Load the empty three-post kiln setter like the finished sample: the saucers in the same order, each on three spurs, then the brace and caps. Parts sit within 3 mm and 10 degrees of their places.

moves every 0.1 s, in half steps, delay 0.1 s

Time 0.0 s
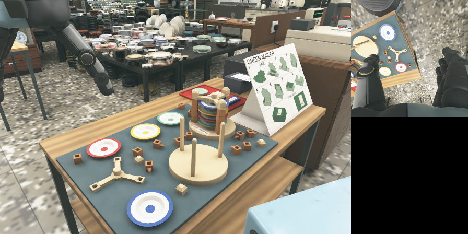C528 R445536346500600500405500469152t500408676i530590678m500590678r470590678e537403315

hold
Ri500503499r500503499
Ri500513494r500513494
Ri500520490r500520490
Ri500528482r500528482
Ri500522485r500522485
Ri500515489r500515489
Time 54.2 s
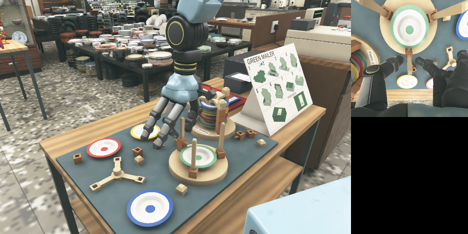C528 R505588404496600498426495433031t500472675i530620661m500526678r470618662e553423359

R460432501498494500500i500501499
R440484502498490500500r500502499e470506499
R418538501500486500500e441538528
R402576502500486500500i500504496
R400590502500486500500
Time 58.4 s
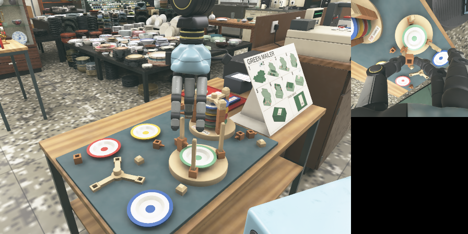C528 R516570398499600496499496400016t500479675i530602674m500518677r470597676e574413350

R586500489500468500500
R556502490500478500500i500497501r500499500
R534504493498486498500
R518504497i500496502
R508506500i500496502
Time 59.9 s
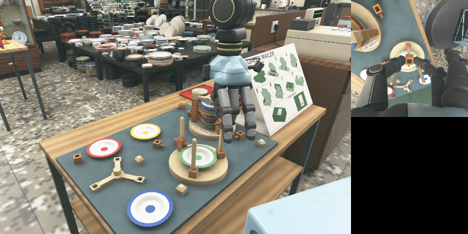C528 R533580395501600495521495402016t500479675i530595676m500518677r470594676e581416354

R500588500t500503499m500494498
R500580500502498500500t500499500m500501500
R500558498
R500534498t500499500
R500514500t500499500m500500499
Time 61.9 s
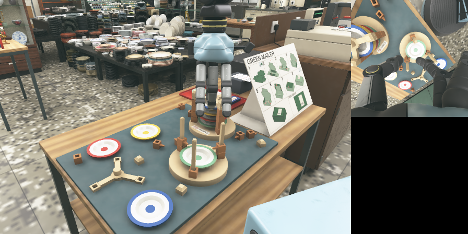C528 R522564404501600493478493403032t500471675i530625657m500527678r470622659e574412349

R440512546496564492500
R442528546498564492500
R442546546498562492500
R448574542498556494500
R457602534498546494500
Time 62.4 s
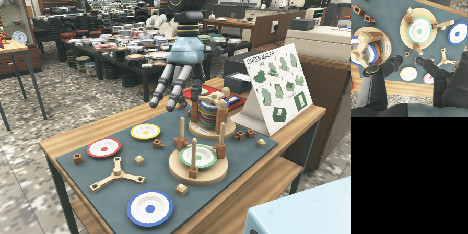C528 R509571415502599488433493426032t500471675i530625657m500527678r470622659e562420358

R471614523500532496500
R482606513502518498500
R492584504502508500500r500504496
R498558502
R500538500
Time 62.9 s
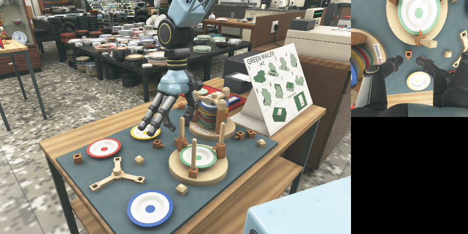C528 R503596419503599486419494442032t500471675i530625657m500527678r470622659e550439373

R500522500
R502514500
R500508500
hold
hold
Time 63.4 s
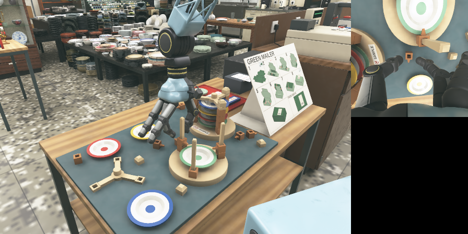C528 R503600419503599487419494442032t500471675i530625657m500527678r470622659e549441375

hold
R500510500
R500520500t500501500m500499500r500502498
R500532500t500504500m500496500
R502534500t500508500m500492500
R502532500t500501500m500499500r500503497
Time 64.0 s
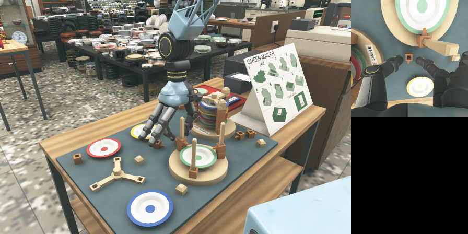C528 R503604419503599487419494441029t500473675i530625657m500525678r470621660e548444377

R500524500t500504499i500497502m500494498r500502498
R500514500t500500501i500499500m500499500r500504497
Rt500504501i500501500m500496501
Rm500502501
Rt500505500
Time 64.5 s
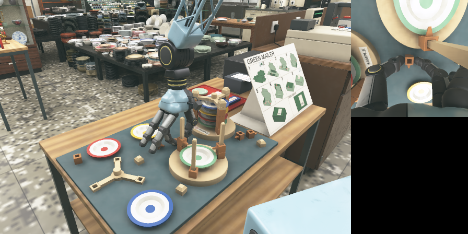C528 R503609419503599487419494441021t500476676i530623658m500520678r470623659e547447378

Rt500504498i500498502m500493497r500499501
Rt500508496i500494505m500483494r500494505
Rt500512494i500493506m500476490r500493506
R500498498i500492506m500478492r500492506
R500484498t500513495i500492506m500479492r500492506
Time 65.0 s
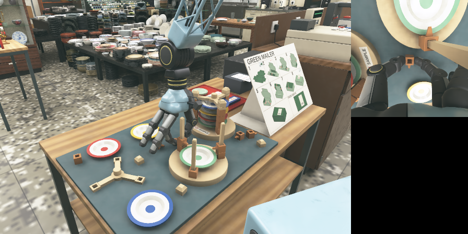C528 R503609419503599487419494441016t500479675i530619661m500519677r470619662e547446378

R500464500i500492506r500492506
R500428498500502500500i500492505r500492505
R502398494500504500500i500492505r500492505
R503374484500510500500i500492505r500492505e522416435
R505370474500516500500i500492505r500492505
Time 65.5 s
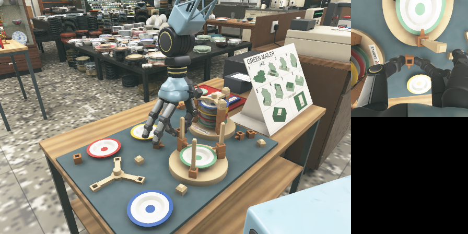C528 R503593418502599488418495443016t500479675i530608669m500519677r470607670e551433369

R508376454500528500500i500492505r500492505
R514390433500540500500i500491504r500494503
R519422413500552500500
R520456401500560500500
R522488393498566500500i500498501r500498501
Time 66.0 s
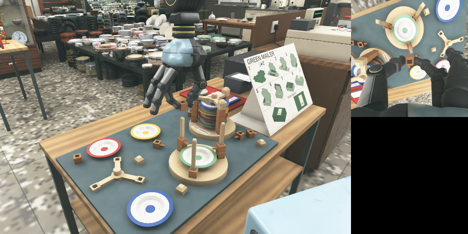C528 R506568406498599489406495467016t500479675i530596675m500519677r470598675e556415351

R522504395496566500500
R520512403496558500500
R517514419496550500500
R514512439498536500500
R508512458498524500500
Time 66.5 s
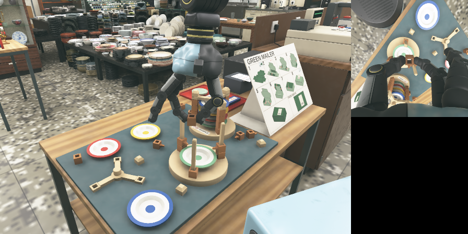C528 R510568381492599490402494519016t500479675i530595676m500519677r470596676e557405335

R505514478498514500500
R502514492
R500512500
R500506500
hold
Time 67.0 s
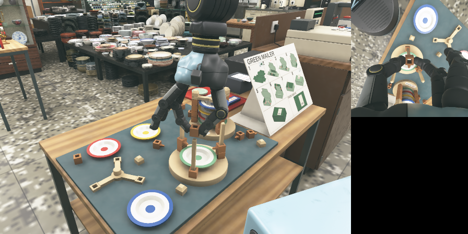C528 R511571375491599490405494531016t500479675i530594676m500519677r470596676e556405334

hold
hold
R500508500
R502518498
R502530498
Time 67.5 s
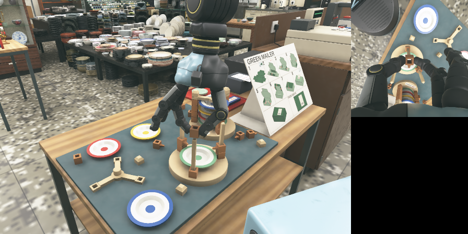C528 R512572375491599490405494531016t500479675i530594676m500519677r470596676e556405334

R500538498
R500560500
R500580500t500510497m500484494r500499500
R500590500t500503499m500494498
R500582498t500499500m500501500r500501500
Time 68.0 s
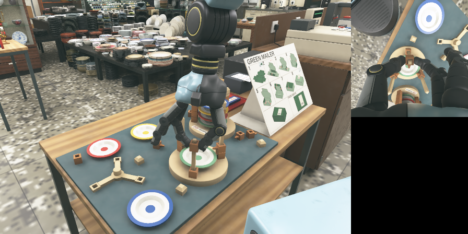C528 R512584375491599490405494531016t500479675i530594676m500519677r470596676e552412344

R502558498r500501500
R500534500t500499500
R500514500m500500499
Rt500497500m500502500
Rt500494500i500510495m500506500r500509495
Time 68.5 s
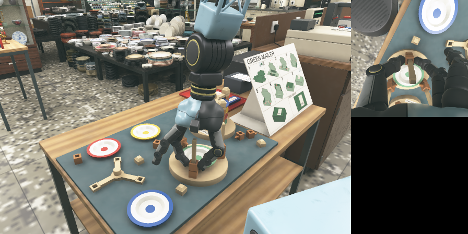C528 R512598375491599490405494531021t500477676i530594676m500521677r470597676e547421355

Rt500494500i500517491r500516491
Rt500496500i500517491r500520487
R500492500i500516490r500518487
R500476500i500515489
R502446500r500509493
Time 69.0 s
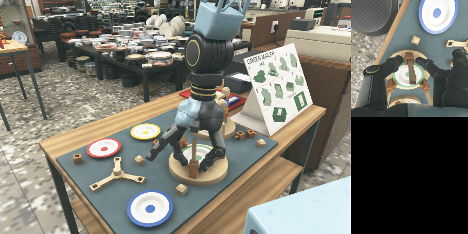C528 R512597375491599490405494531032t500471676i530614665m500526678r470617663e548420353

R502414500i500508494
R494392502498502500500t500496500m500504500r500503497
R482388509498508500500t500492500m500508500r500501499e523442413
R461412521498518498500t500489500m500511500e498464436
R435452534500528496500t500488500i500501499m500512500r500504496
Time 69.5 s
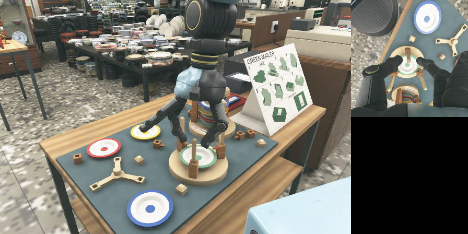C528 R510574376490599491406494534041t500467676i530623658m500531678r470622660e553406335

R412498547498538496500t500488500m500512500r500504496
R396532556498546496500t500488500m500512500
R390548558500550496500t500487500i500502498m500512500
R388552558502550496500t500487500m500512500
R386552560502550496500t500487500m500512500
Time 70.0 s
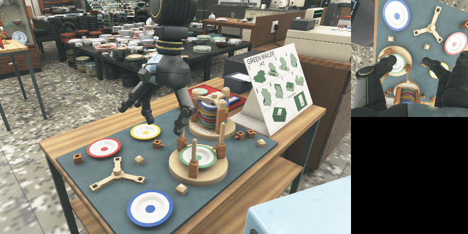C528 R489575387491599492422498562071t500452676i530623659m500547678r470622659e539414340

R386554562502552498500t500487500m500512500
R388554560502552498500t500487500i500503497m500512500r500504496
R388554558502552500500t500487500m500512500
R394552556502548500500t500487500m500511500
R402552554502544500500
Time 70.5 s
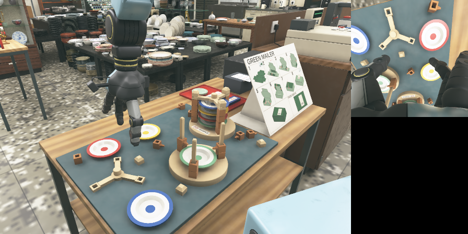C528 R461588402491600495456500590107t500434676i530623659m500565678r470622659e514432346

R422546543502536500500
R443536532504526502500t500498500
R465526519504516502500
R480518513502510502500
R490512506
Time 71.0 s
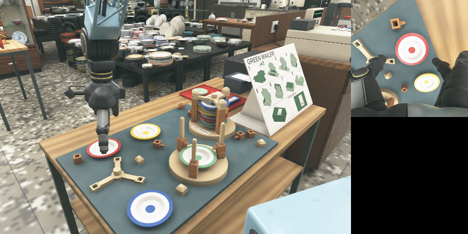C528 R443599413491600499484500599122t500426676i530622659m500572678r470622659e498449348

R496508504
R498504502
hold
hold
hold
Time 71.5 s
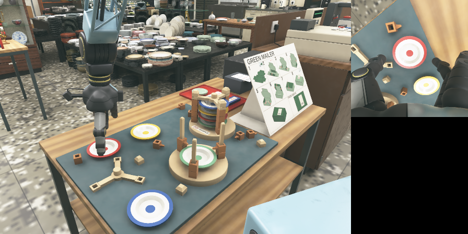C528 R442601413491600499485500599122t500426676i530622659m500572678r470622659e498450349

hold
hold
R500510500
R502522500
R502536500
R502540500t500503500i500502498m500498500r500503497
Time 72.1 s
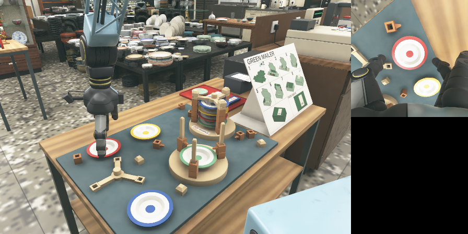C528 R442604413491600499485500599122t500426676i530622659m500572678r470622659e497452350

R502536500t500506500m500495500
R500528500t500509500m500491500
R500514500t500511500m500489500r500503497
Rm500488500
Rt500507500m500489501
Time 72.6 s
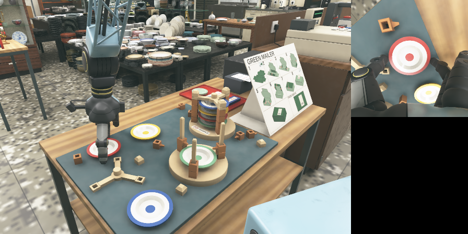C528 R442610413491600499485500599107t500433676i530621660m500564678r470621660e496456352

Rt500497500m500496501
Rt500501501i500501499m500489501r500501499
Rt500507501i500497503m500482500r500497502
Rt500510501i500493506m500481500r500494505
R502504498t500514500i500491507m500479499r500493505
Rt500514500i500492506m500479499r500495504
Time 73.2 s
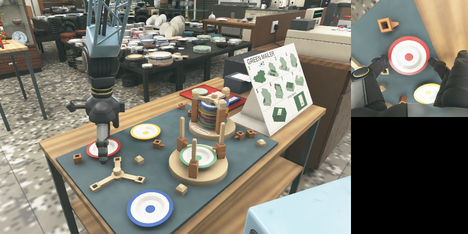C528 R442610414491600500485499599103t500433676i530618663m500560678r470615665e496456352

R502502498t500514500i500493505r500496503
R502488498r500494504
R504468498i500496502r500497502
R516434495
R534408491500502500500i500497502r500499501
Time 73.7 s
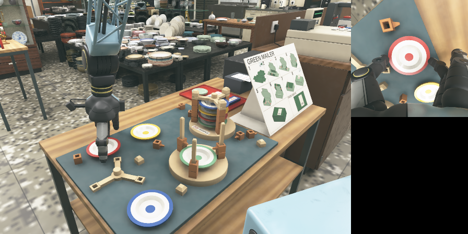C528 R442606413491600499485499599102t500434676i530608670m500560678r470607671e498451350

R563400484i500494503
R587408477498504500500
R607422472498504500500i500496502r500500499e571410467
R615434470498504500500i500496502r500501499e573416469
R621446466498504500500i500495502r500500499e577424471
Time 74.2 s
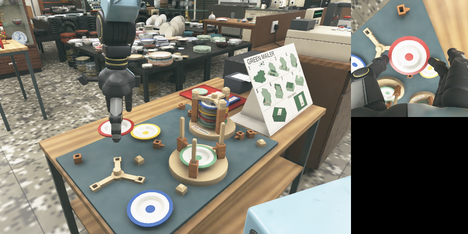C528 R461584408490599500487499599102t500434676i530601673m500560678r470606671e514429342

R625454467498504500500i500496502r500495503e579430475
R627456465498504500500i500496501e581436473
R625456465i500497501r500493504e581438469
R625458465498504500500r500497502e581444467
R625464467e579450467
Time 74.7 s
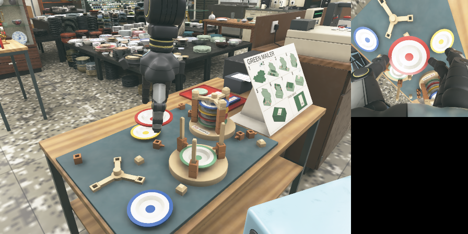C528 R489574400489599500490499600102t500435676i530595676m500560678r470602674e531415336

R615476470498504500500e569462473
R599492472e553474484
R569508481498502500500r500501499e532488499
R544516488
R522520495
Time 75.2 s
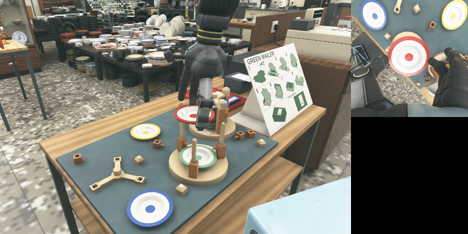C528 R515569393487599500493499600102t500434676i530595676m500560678r470600675e547406331

R508516498r500499500
R502512500r500497501
hold
R502502500r500496502
hold
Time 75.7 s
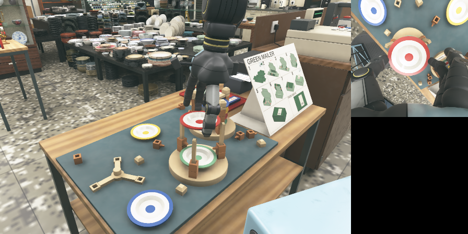C528 R518573392488599499493500600102t500434676i530595676m500560678r470598675e547407333

hold
hold
R500506498504502502500
R502516498506502504500
R504536498
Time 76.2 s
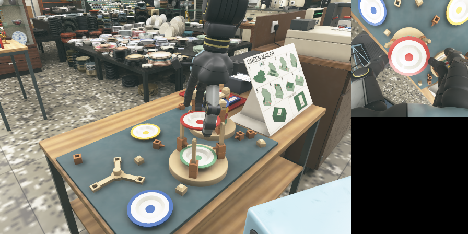C528 R518573392487599500494499600102t500434676i530595676m500560678r470596676e547407333

R502556500502500502500
R500580500
R500588498
R500574498
R500552500t500510501m500484500r500499500
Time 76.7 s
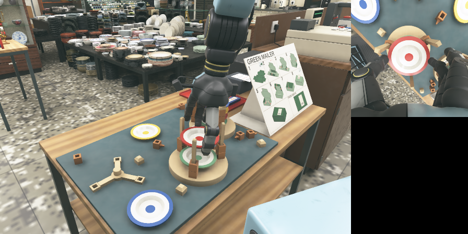C528 R518591392486599502494497600102t500434676i530595676m500560678r470596676e546417349

R500532500t500503500m500495500
R500522500t500499500m500501500r500501500
Rr500501500
R500502500t500499500m500501500
hold
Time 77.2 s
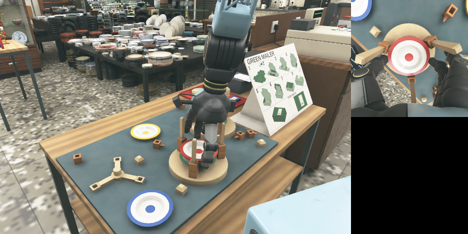C528 R518598392486599502494497600106t500432676i530595676m500562678r470596676e546421354

Rt500497501m500503500
Rt500497501
hold
Rt500496500i500514493m500504500r500514492
Rt500495500i500520489m500507500r500521487
R502492500i500522487r500520487
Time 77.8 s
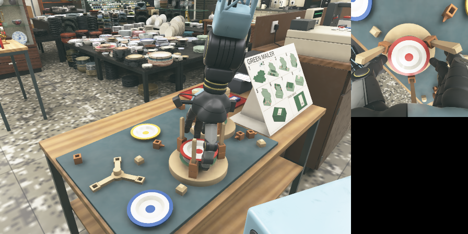C528 R518598392486599502494497600114t500428677i530601673m500566678r470602673e546421354

R502476500t500497499i500516489r500515489
R500446500i500511491r500510492
R500414500t500501499i500507494r500507494
R496390502t500499500i500505495m500496500r500505496
R492384506500504498500t500502500m500493500
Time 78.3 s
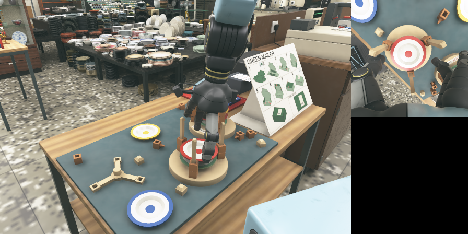C528 R518588392486599503494496600123t500424676i530622659m500571678r470622659e547414346

R479406515500508496500t500505500m500490500
R459448528498514494500t500509500m500489500
R441500540498520492500t500511500m500488500
R426550553498526490500t500510500m500488500
R418576555500530490500t500509500m500488500
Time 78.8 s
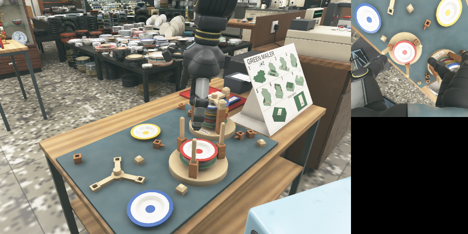C528 R510571398490599503505497600100t500433676i530625656m500556678r470625657e537411333

R416588557502530490500t500508500m500488500
R422586555504528490500t500508500m500488500
R428582551504526490500t500509500m500488500
R438572542504522494500t500510500m500488500
R455554530504516496500t500510500m500488500
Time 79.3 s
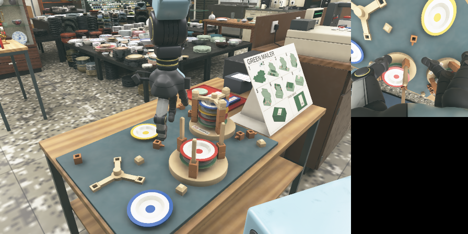C528 R492590411499600504527496596075t500442676i530625656m500541678r470625657e514428342

R475536519504510498500t500510500m500490500
R484524511502506500500t500511500m500495500
R492516506502504500500t500512500m500497500
R498510504t500512500
R498506500t500512500
